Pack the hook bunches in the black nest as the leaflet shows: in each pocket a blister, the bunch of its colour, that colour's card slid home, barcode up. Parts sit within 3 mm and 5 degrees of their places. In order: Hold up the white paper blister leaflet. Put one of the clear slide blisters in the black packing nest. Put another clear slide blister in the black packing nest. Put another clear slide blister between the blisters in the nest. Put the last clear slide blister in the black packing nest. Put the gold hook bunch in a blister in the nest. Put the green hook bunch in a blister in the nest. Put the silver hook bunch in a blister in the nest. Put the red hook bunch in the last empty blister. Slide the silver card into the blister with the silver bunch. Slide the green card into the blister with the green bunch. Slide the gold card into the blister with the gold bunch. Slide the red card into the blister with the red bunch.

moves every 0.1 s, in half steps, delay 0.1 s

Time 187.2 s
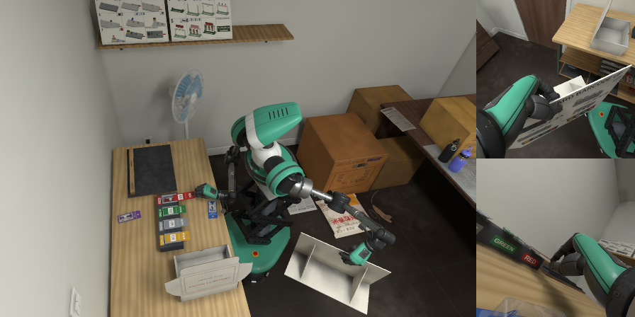C546 R463877536413547513453412502000t516541625i517553626m506544569r490541561l479541555e519877615 L646834427472583548553472580000t516461624i522448626m504448625r488450622l474453608e655825494

hold
Rt500505498i500495498
Rt500502499i500498499
Rt500499500i500501500
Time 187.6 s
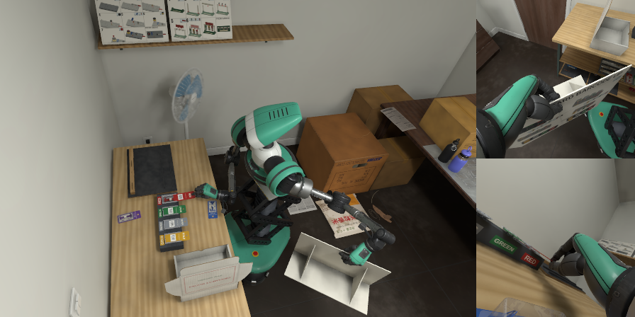C546 R463877536413547513452412502000t515541625i517553626m506544569r490541561l479541555e519877615 L646834427472583548553472580000t516461624i522448626m504448625r488450622l474453608e655825494

Rt500499500
Rt500498500i500502500
Rt500498500i500503500
Rt500495500i499506500m500500501r500500501
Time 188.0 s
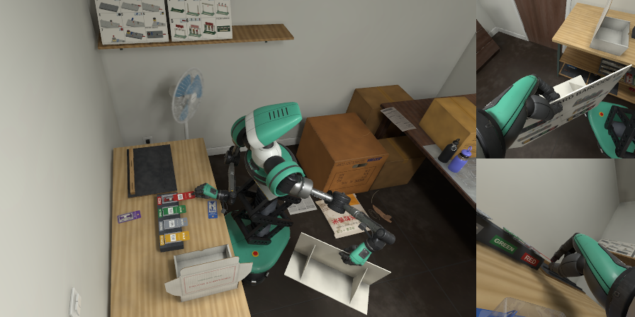C546 R463877536413547513452412502000t515539625i516555626m506544569r490541561l479541555e519877615 L646834427472583548553472580000t516461624i522448626m504448625r488450622l474453608e655825494

Rt500492500i499508500m500500502r500500502l500500502
Ri499506500m500500502
Rt500496499m500500502r500500502
Ri500501500m500500502r500500502l500500502
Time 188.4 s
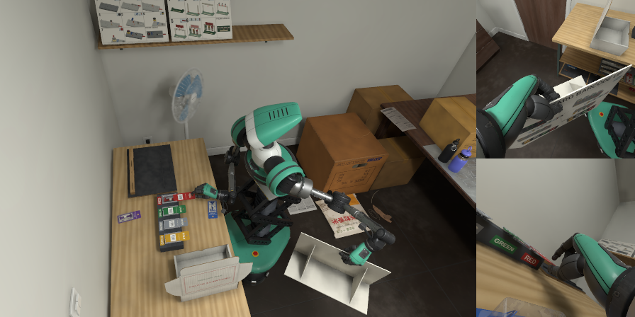C546 R463877536413548513452412502006t515532625i516562626m507544570r490541562l478540557e519877615 L646834427472583548553472580000t516461624i522448626m504448625r488450622l474453608e655825494

Rm500500502r500500502
Rm500500502
R512498501i500499500r500499501l500499501
R524498503m500500501r500499501
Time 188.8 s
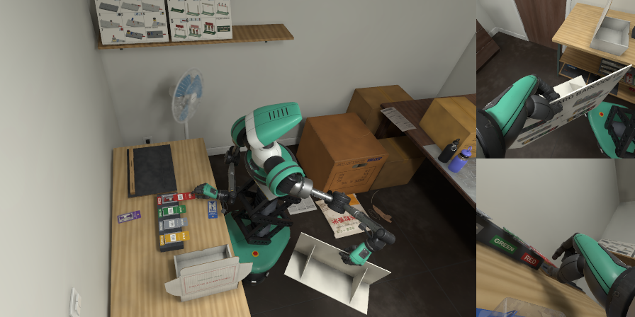C546 R463877536413548513452412502007t515531624i516563626m507544573r490541565l478540558e519877615 L646834427472583548553472580000t516461624i522448626m504448625r488450622l474453608e655825494

R528498505
R524496505m500500501l501499501
R514492503
R502490502
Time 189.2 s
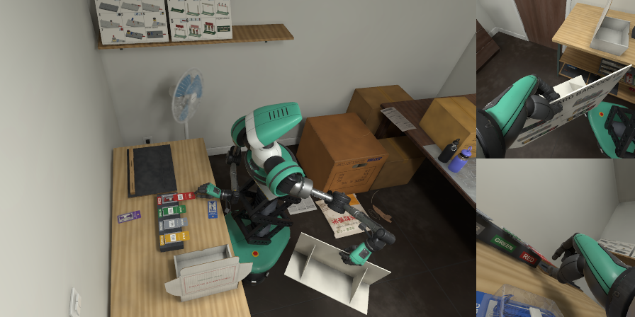C546 R468876536413548513452412502007t515531624i516562626m507544574r490540566l478539559e521877616 L646834427472583548553472580000t516461624i522448626m504448625r488450622l474453608e655825494

R490492500
R478496497
R466498493 Li497520490r501503499
R456498490e474496489
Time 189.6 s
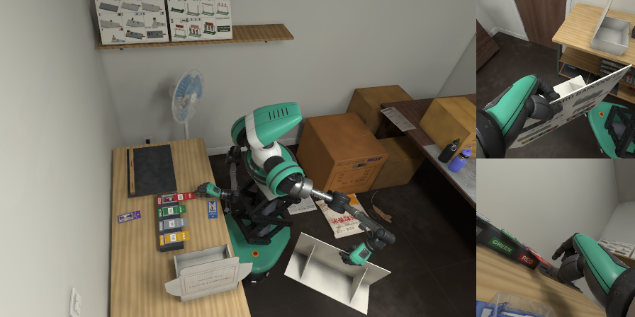C546 R467874536413548513452412502007t515531624i516562626m507544574r490540566l479539560e520877616 L646834427472583548553472580000t516461624i522448626m504448625r488450622l474453608e655825494

R448498488
R442498487
R452496490
R466498493
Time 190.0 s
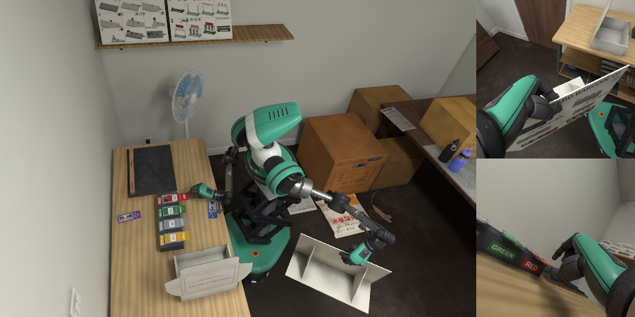C546 R456874533413547513452412502007t515531624i516562626m507544574r490540566l479539560e515876613 L646834427472583548553472580000t515461624i520448626m504448625r488450622l474453608e655825494

R476498495
R484500497
hold
hold
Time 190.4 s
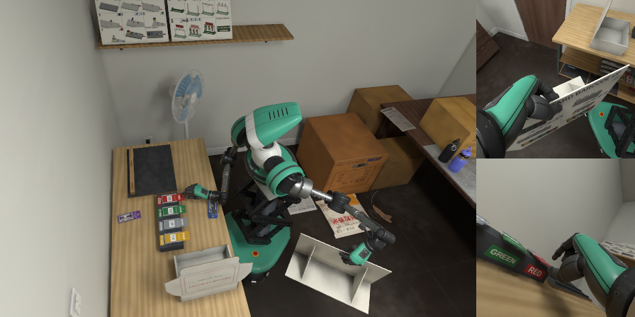C546 R450874532413548513452412502007t515531624i516562626m507544574r490540566l479539560e513876611 L646834427472583548553472580000t515461624i520448626m504448625r488450622l474453608e655825494

hold
Rt500501500
hold
Ll499501500
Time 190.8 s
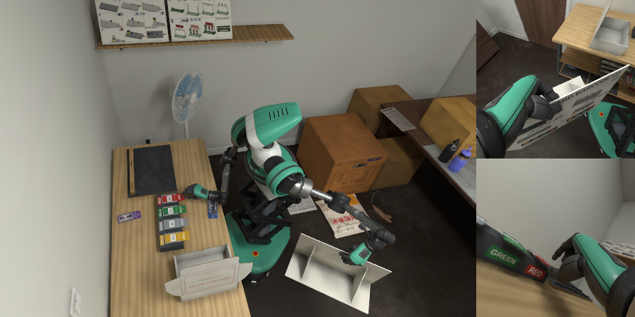C546 R450874532413548513452412502007t515531624i516562626m507544574r490540566l479539560e513876611 L646834427472583548553472580000t515461624i520448626m504448625r488450622l474453608e655825494

hold
hold
R520494505
R536482512500498500500
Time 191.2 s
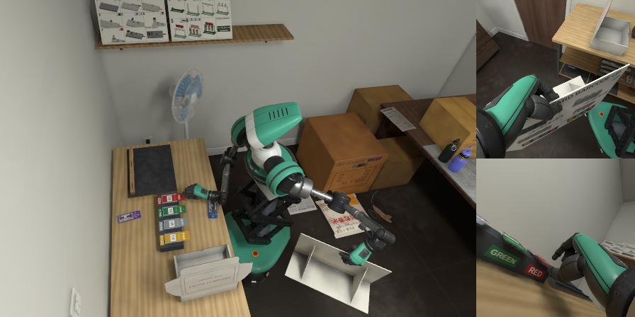C546 R450874532413548513452412502006t515531624i516562626m507544574r490540566l479539560e513876611 L646834427472583548553472580000t515461624i520448626m504448625r488450622l472453608e655825494

R520452511500492498500
R492420508498488496500e477490521
R468400507498486496500e461484516
R452392506500482494500t500497500i499503500
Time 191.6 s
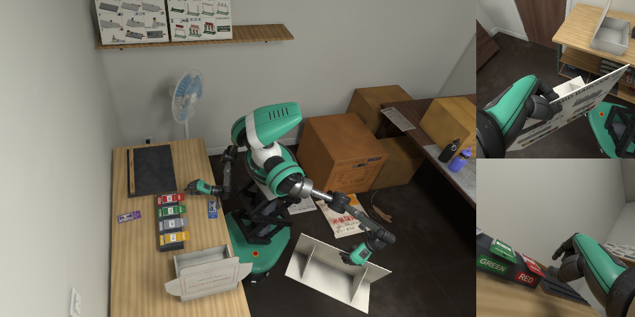C546 R453864534413549508451413500006t515532624i516562626m507544574r490540566l479539560e512875615 L647834427472583548553472580000t515461624i520448626m504448625r488450622l472453608e655825494

R448388504500478494500t500492500i499508499 Ll501500499
R448386504500478494500t500488500i499512500
R446386504498478494500e442472493
R446386504498478494500e436466491
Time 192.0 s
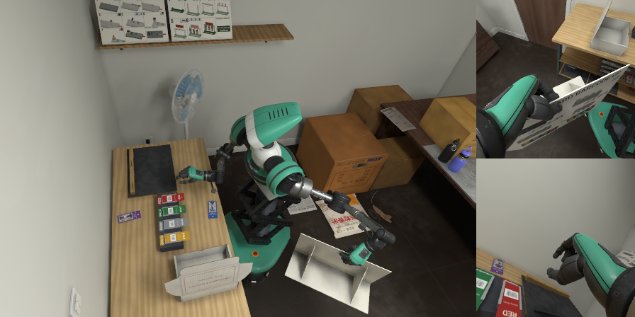C546 R443840534415553495447415492017t515525624i515569625m507544574r490540566l479539560e503871616 L646834427472583548553472580000t515461624i520448626m504448625r488450622l473453608e655825494

R446386506498476494500e436462489
R445386512498476494500e436456487
R447386518500478494500e436450491
R449388526500478494500e440444495
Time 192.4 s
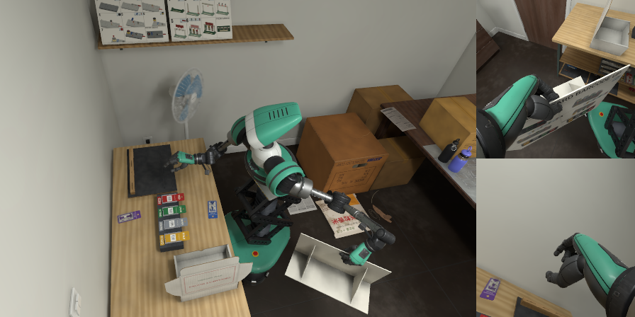C546 R431815534420557481445418483024t515519624i515574626m507544574r490540566l479539560e489863614 L646834427472583548553472580000t515461624i520448626m504448625r488450622l473453608e655825494

R454392542498478494500e446442506
R459402556498480492500e455446518
R471426567498484494500
R483448571498488496500
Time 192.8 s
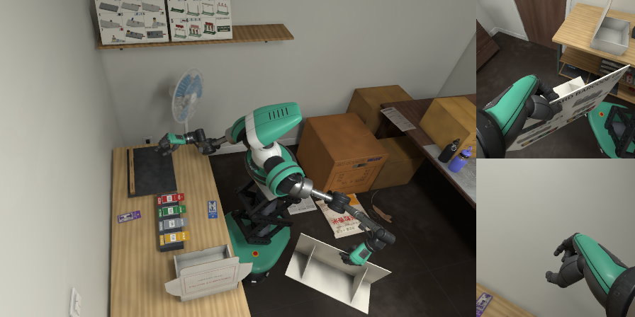C546 R423795540426560470445420475025t515519624i515574626m507544574r490540566l479539560e477851614 L646834427472583548553472580000t515461624i520448626m504448625r488450622l473453608e655825494

R495472564498492498500
R500486548
R501496524
R500500508
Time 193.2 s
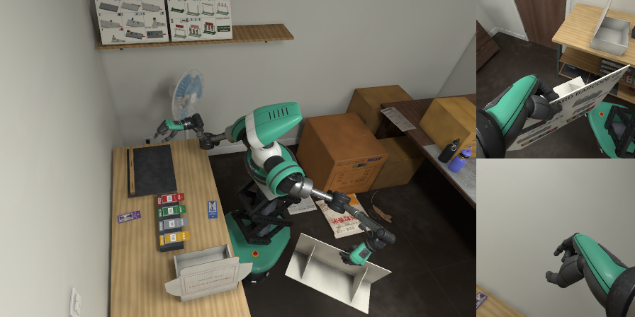C546 R420785555431562463445421471025t515519624i515574626m507544574r490540566l479539560e476848622 L646833427472583548553472580000t515461624i520448626m504448625r488450622l473453608e655825494

hold
hold
B500499499
B499494495
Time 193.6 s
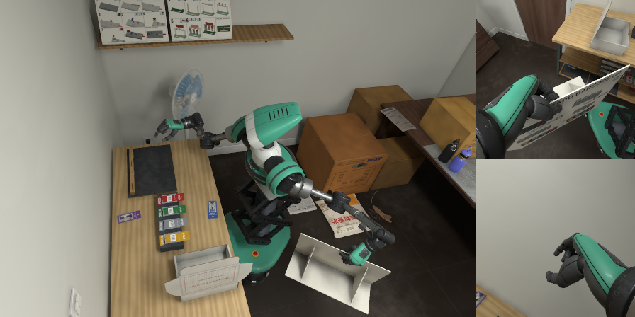C546 R420785556430562463445421471025t515519624i515574626m507544574r490540566l479539560e476848622 L646834427472583548553472580000t515461624i520448626m504448625r488450622l473453608e655825494

B498486486
B497476475
B495467466
B493459459
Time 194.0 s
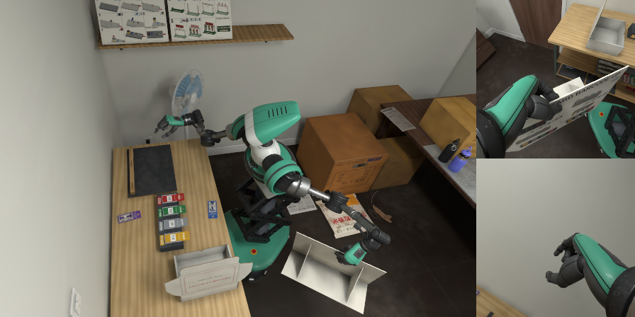C546 R419784563429562466444421473025t515519624i515574626m507544574r490540566l479539560e477848632 L641834428473583549556471578000t515461624i520448626m504448625r488450622l473453608e650825496

B492453453
B492450449
B491449448
B491450450
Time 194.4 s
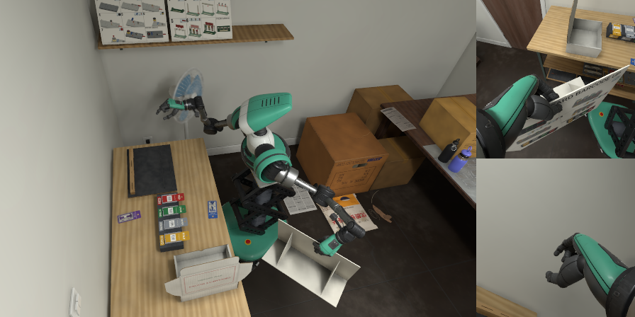C546 R414785602425562475441421481025t515519624i515574626m507544574r490540566l479539560e481848663 L617834439480583552565472570000t515461624i520448626m504448625r488450622l473453608e634825505

B492454453
B494459458
B495466465
B496474474
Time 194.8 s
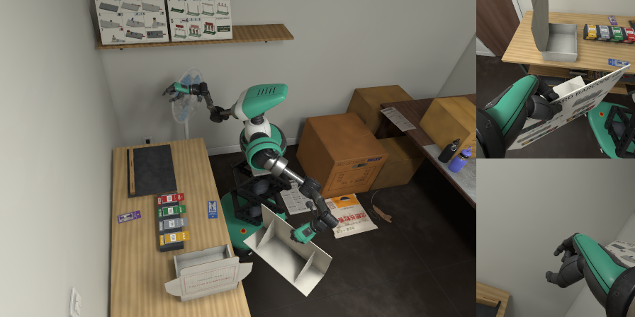C546 R416785646423562486439421490025t515519624i515574626m507544574r490540566l479539560e491848695 L592833455488583554575472560000t515461624i520448626m504448625r488450622l473453608e619825516

B498484484
hold
hold
Lr500503498l500500501
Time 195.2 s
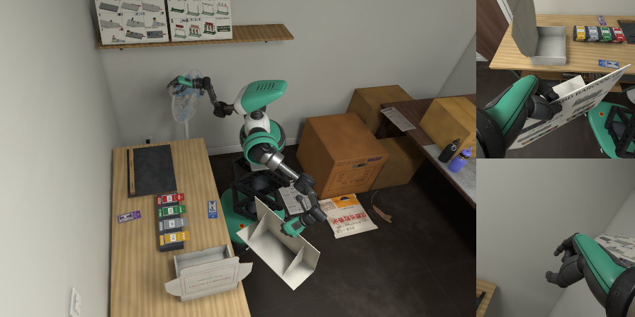C546 R419785666422562491439421494025t515519624i515574626m507544574r490540566l479539560e495848706 L582833463492583555579472555000t515461624i520448626m504448625r488450622l473453608e614825521

hold
hold
hold
hold
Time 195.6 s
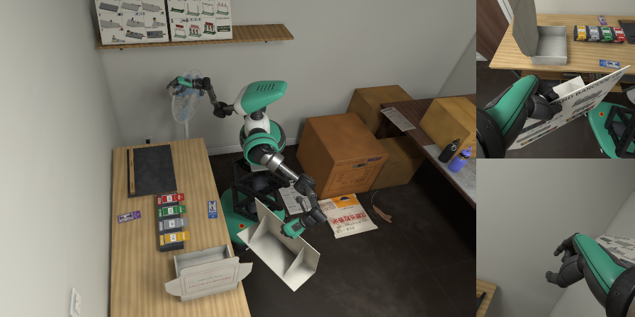C546 R419785665422562492438421494025t515519624i515574626m507544574r490540566l479539560e495848706 L582833462492583555579472555000t515461624i520448626m504448625r488450621l473452609e614825521

hold
E504500
E523497
E554493
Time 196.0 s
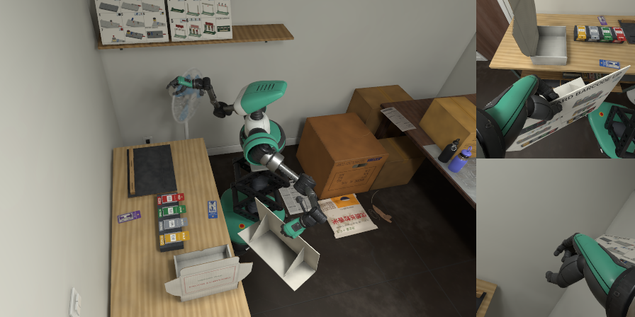C546 R419785665422562492438421494025t515519624i515574626m507544574r490540566l479539560e495848706 L582834462492583555579472555000t515461624i520448626m504448625r488450621l473452609e614825521

E588489
Lr500502499l500501499 E613486
E622485
E612486
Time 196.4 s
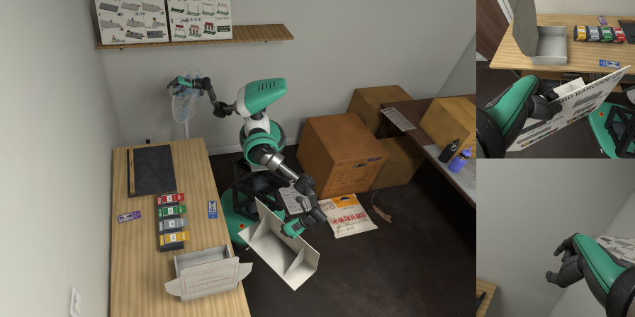C546 R419785665422562492438421494025t515519624i515574626m507544574r490540566l479539560e495848706 L582834462492583555579472555000t515461624i520448626m504448625r488450621l473452609e614825521

E586489
hold
hold
hold
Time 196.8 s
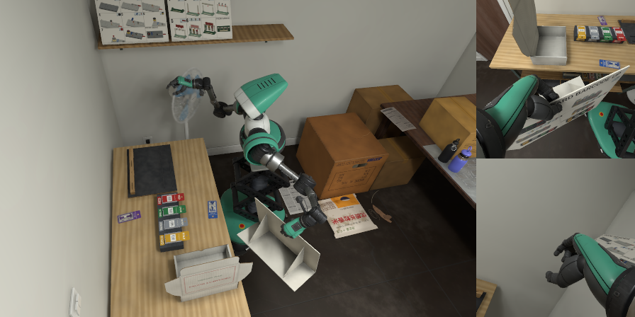C546 R419785665422562492438421494025t515519624i515574626m507544574r490540566l479539560e495848706 L582834462492583555579472555000t515461624i520448626m504448625r487450621l473453608e614825521

hold
hold
hold
hold
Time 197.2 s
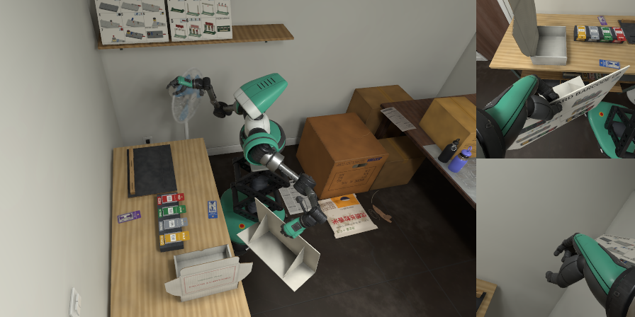C546 R419785665422562492438421494025t515519624i515574626m507544574r490540566l479539560e495848706 L582834462492583555579472555000t515461624i520448626m504448625r487450621l473453608e614825521

hold
hold
hold
hold
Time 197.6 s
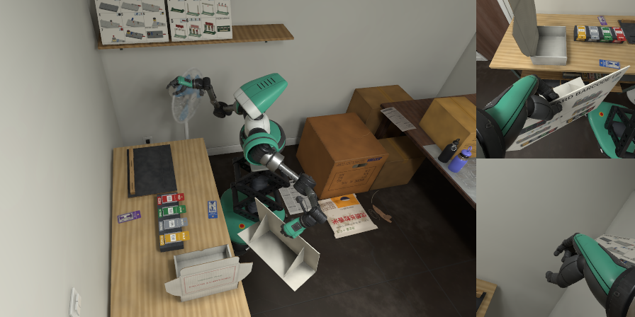C546 R419785665422562492438421494025t515519624i515574626m507544574r490540566l479539560e495848706 L582834462492583555579472555000t515461624i520448626m504448625r487450621l473453608e614825521

hold
L485488504500502500500
L469478510500504500500
L453470516501506498500
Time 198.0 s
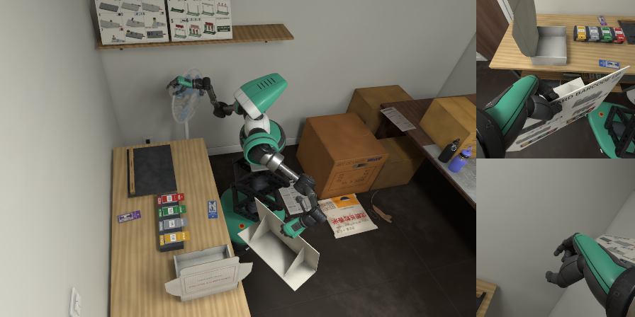C546 R419785665422562492438421494025t515519624i515574626m507544574r490540566l479539560e495848706 L582833462492583555579472555000t515461624i520448626m504448625r487450621l473453608e614825521

L441464520501506498500
L428456523501506498500
L421450526503506499500e489482475
L415446528503506499500
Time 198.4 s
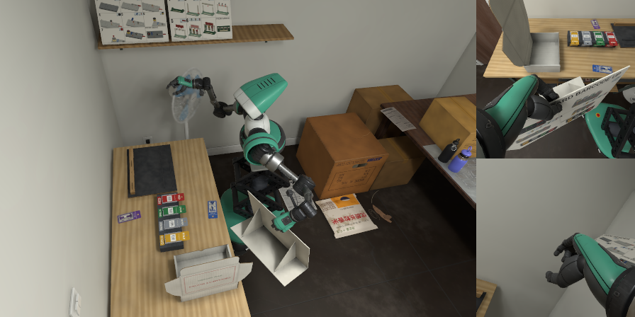C546 R419785665422562492438421494025t515519624i515574626m507544574r490540566l479539560e495848706 L569826467496583556581470551000t515461624i520448626m504448625r487450621l473453608e612824518

L412444531503506497500
L409444532503508497500t502474488l502501500
L407446531503508499500
L408448534503506499500e453482453
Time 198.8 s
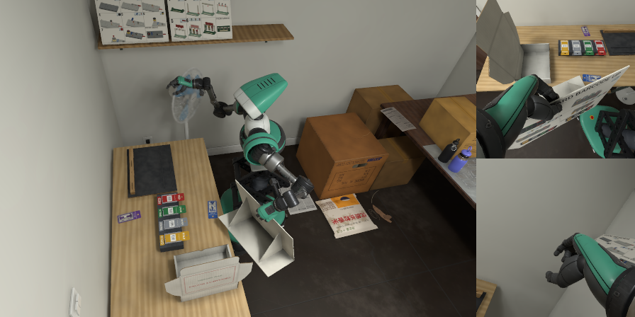C546 R419785665422562492438421494025t515519624i515574626m507544574r490540566l479539560e495848706 L550814473501582557583467546000t515461624i520448626m504448625r487450621l473453608e607819510

L411450537502506496500e447480452
L412454544502508496500e445482456
L412458550503508497500e440486458
L414462556503508497500e437488461
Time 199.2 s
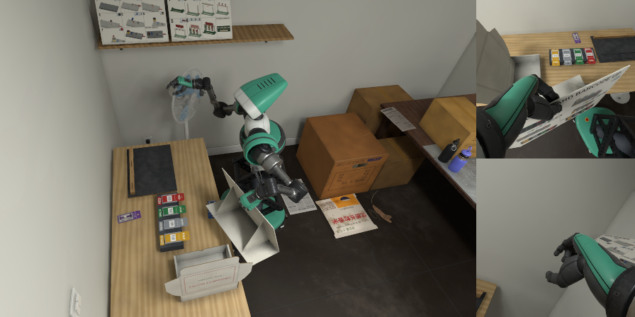C546 R419785665422562492438421494025t515519624i515574626m507544574r490540566l479539560e495848706 L533805480505581558584465542000t515461624i520448626m504448625r487450621l474453609e596814500

L416468561503508497500l499500500e433492464
L418474566503508497500e431494467
L422480572503508497500e437490474
Re496500498 L426488578503508497500e443488481
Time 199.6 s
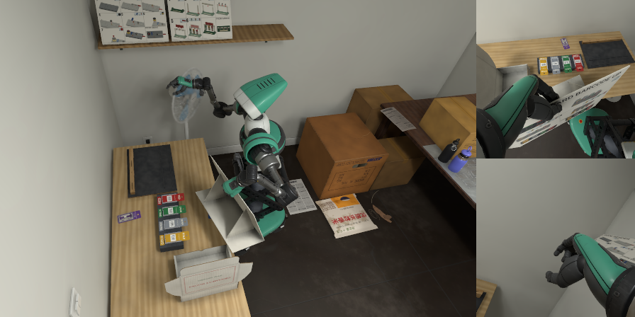C546 R419785665422562492438421494025t515519624i515574626m507544574r490540566l479539560e495848706 L512797494512580559586462535000t515461624i520448626m504448625r487450621l473452609e582812492

L430492583503508497500
L437498586503508497500
L443506588503508497500
L446512592503508497500
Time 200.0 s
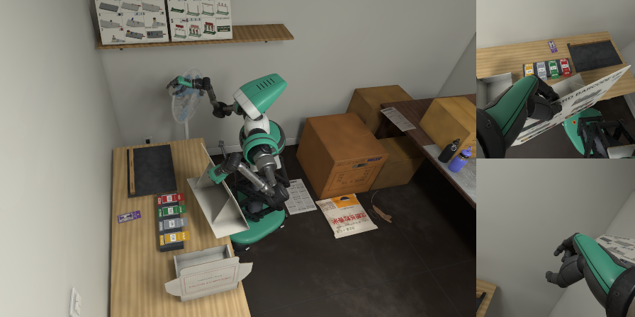C546 R419785665422562492438421494025t515519624i515574626m507544574r490540566l479539560e494848706 L497796512518579559587459529000t514461624i520448626m504448625r487450621l473452609e570808488

L449516594503508497500
L456520594503508497500
L458524595503508497500
L458526595503506497500
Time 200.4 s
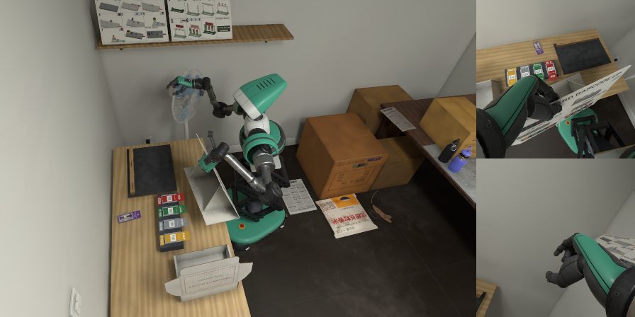C546 R419785665422562492438421494025t515519624i515574626m507544574r490540566l479539560e494848706 L486800532524577559587456522000t514461624i520448626m504448625r487450621l473452609e561804487

L458526595503506497500e452468505
L458526595503504497500e448462508
L458524595503504497500e442458511
L456526594502504496500
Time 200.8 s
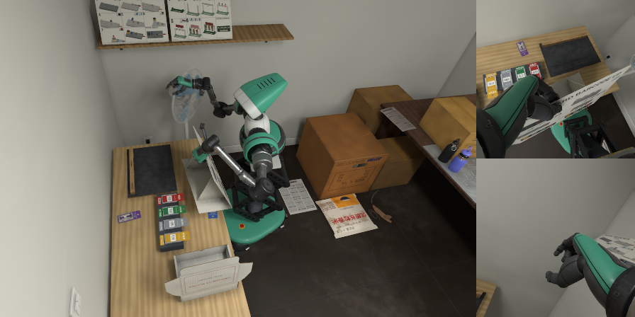C546 R419784665422562492438421494025t515519624i515574626m507544574r490540566l479539560e495848706 L478805551528575559587454517000t514461624i520448626m504448625r487450621l473452609e549797487

L450524592501504498500
L448526591503504499500t503473488i499519491r501502499l501501499
L447524590503504499500
L446522587503504499500
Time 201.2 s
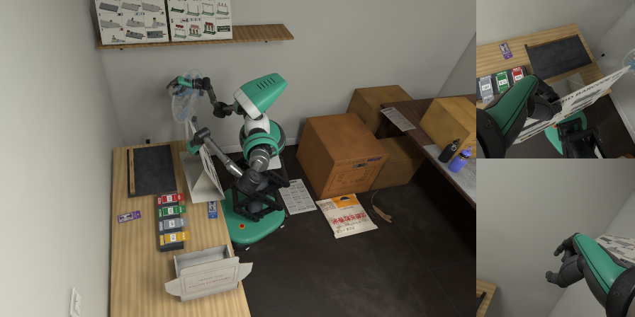C546 R419785665422562492438421494025t515519624i515574626m507544574r490540566l479539560e495848706 L468811571533574559586451514000t514461624i520448626m504448625r487450621l473452609e533788492

L440522585503504499500e425456554
L433522582e429456560
L429522576
L436530565
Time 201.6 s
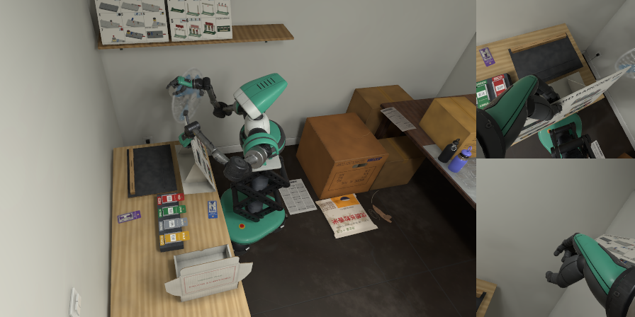C546 R419785665422562492438421494025t515519624i515574626m507544574r490540566l479539560e495848706 L455817593537573558586449510000t514461624i521448626m504448625r488449621l473452608e516779504

L446536552
L467524529
L488506508
hold
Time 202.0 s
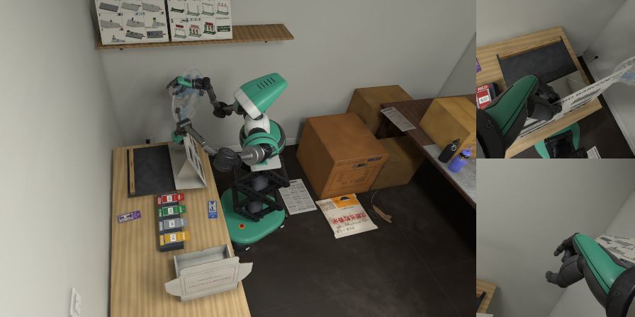C546 R418785665422562492438422494025t515519624i515574626m507544574r490540566l479539560e495848706 L444823605536573558586449510000t514461624i521449625m504448625r488449621l473452608e505777514

hold
hold
hold
L512498503496500498500
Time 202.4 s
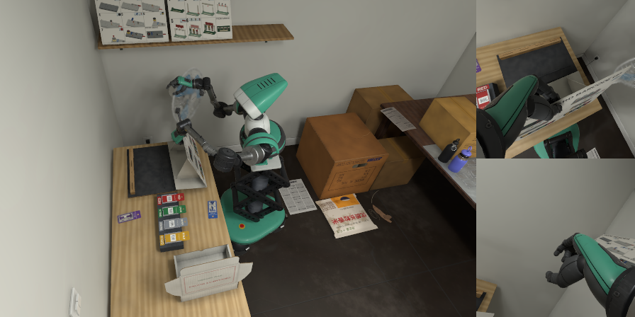C546 R419785665422562492438421494025t515519624i515574626m507544574r490540566l479539560e495848706 L443823604536573559586450510000t514461624i521448625m504448625r488449621l473452608e505777514

L525496507495502498500
L532500508495502498500
L530506507496502498500t504473487i498518491r500502499l500501500
L518510504
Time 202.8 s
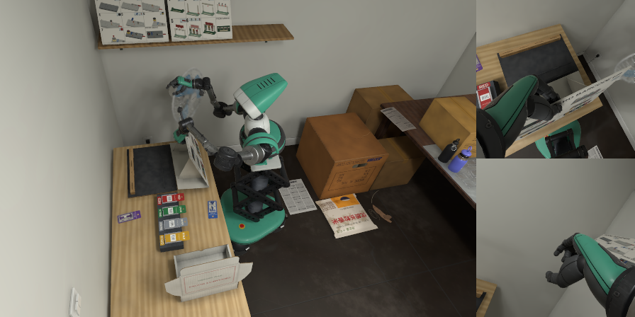C546 R419785665422562492438421494025t515519624i515574626m507544574r490540566l479539560e495848706 L447823605537574557586449511000t514461624i521449625m504448625r488449621l473452608e506776514

L504510502
L490510498i497515493
L483508494
L479508493
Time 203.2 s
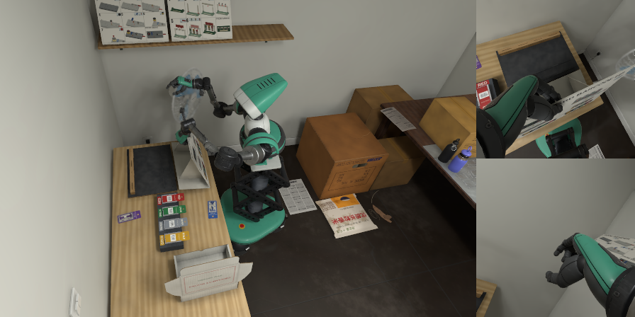C546 R419785665422562492438421494025t515519624i515574626m507544574r490540566l479539560e495848706 L449826606537574555585449511000t515461624i522449625m504448625r487449621l473452609e506776514

L476510494t504473488i499519491
L476510494
L478508495
L483506494
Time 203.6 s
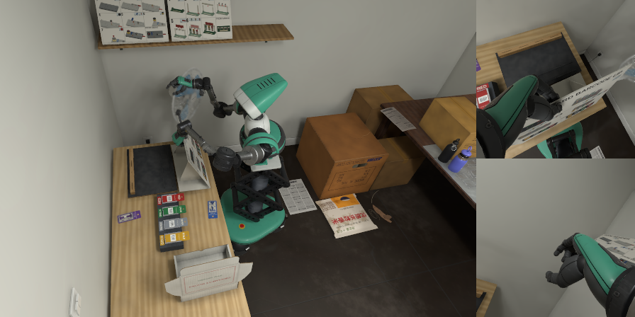C546 R419785665422562492438421494025t515519624i515574626m507544574r490540566l479539560e495848706 L444828605538574556585449511000t515461624i521448626m504448625r487449621l472453609e504777515

L486504496
L493502497
hold
hold
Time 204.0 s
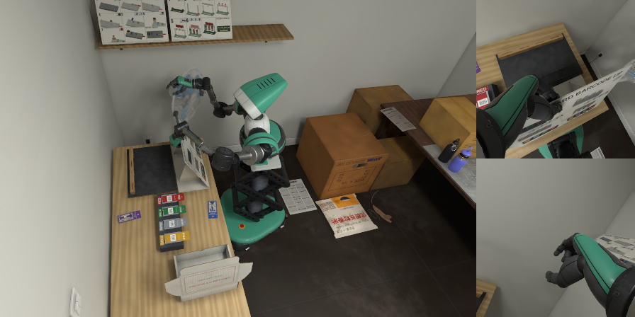C546 R419785665422562492438421494025t515519624i515574626m507544574r490540566l479539560e495848706 L441830604538574556585449511000t515461624i521448626m504448625r487449621l473453609e503778516

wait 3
Lt503473488i498518492r500501500l502501499
L502500501
hold
hold
L500502500
L500506500t502480492i498514494m500502499l500501500
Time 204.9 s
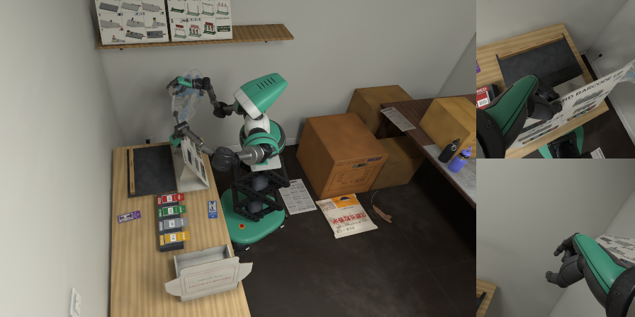C546 R419785665422562492438421494025t515519624i515574626m507544574r490540566l479539560e495848706 L441830604537574556585449511000t515460624i522448626m504448625r487449622l474452608e503778516

Lt500493498i499505499m500501500r500501500
Lt500501500i500499500m500499500r500499500l500499500
Lt500501500i500499500m500498500r500498500l500498500
Lt500501500i501494501m500498500r500497500
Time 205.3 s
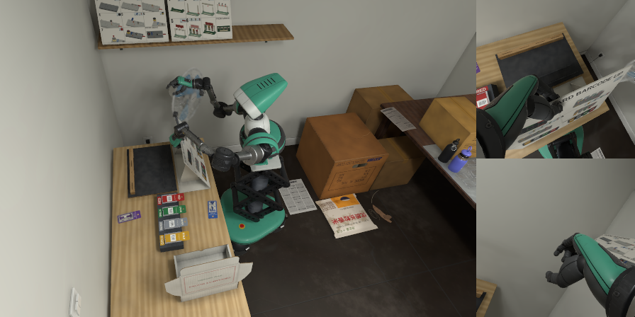C546 R419785665422562492438421494025t515519624i515574626m507544574r490540566l479539560e495848706 L441831604537574556585449511000t516463625i522448626m504447625r487449622l474452608e503779516

Lt500501499i500496500m500497500r500497500l500497500
Lt500504499i500494499m500494500r500493500l499492500
Lt500511499i501483499m500489500r500487500l499487501
Lt500515500i500480497m500485500r500483500l499484501
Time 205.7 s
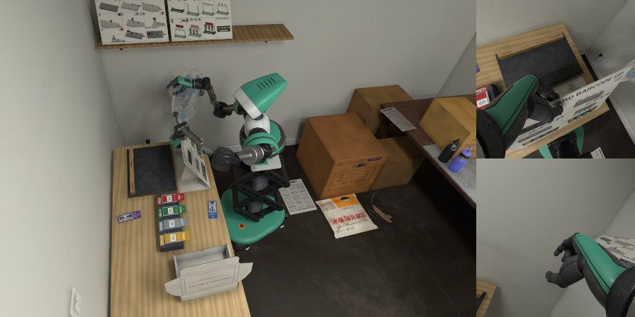C546 R419785665422562492438421494025t515519624i515574626m507544574r490540566l479539560e495848706 L441831604538574556585449511007t515466624i521445626m504442625r487443622l473446608e503779516

Lt500510500i499486499
Li499495500l500491500
Ll500493500
L500498500
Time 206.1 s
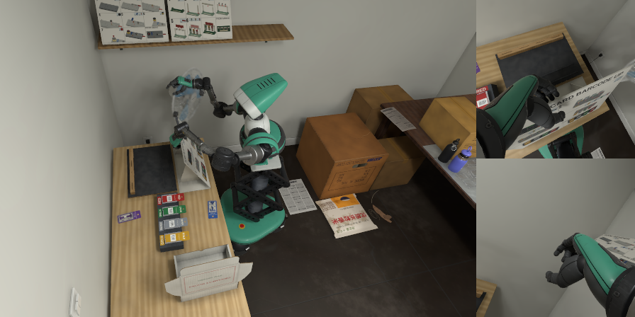C546 R419785665422562492438421494025t515519624i515574626m507544574r490540566l479539560e495848706 L441831604538574556585449511034t516478624i521428625m504429625r487428622l473430609e503779516

L495490496
L490478489
L484462477e503498497
L477448463e504500495
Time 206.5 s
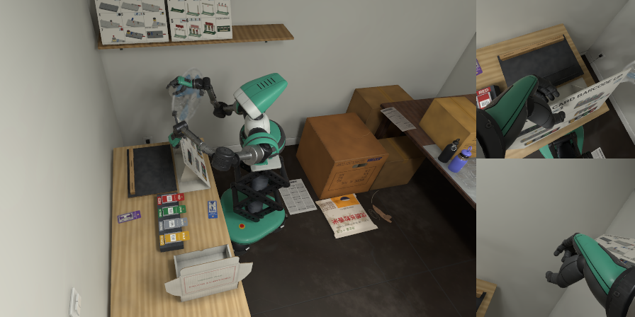C546 R419785665422562492438421494025t515519624i515574626m507544574r490540566l479539560e495848706 L439828602538574556585449511034t515478624i521428625m504429625r487428622l473427609e503778516

L476440446
L477436435
L480438432
L484448438
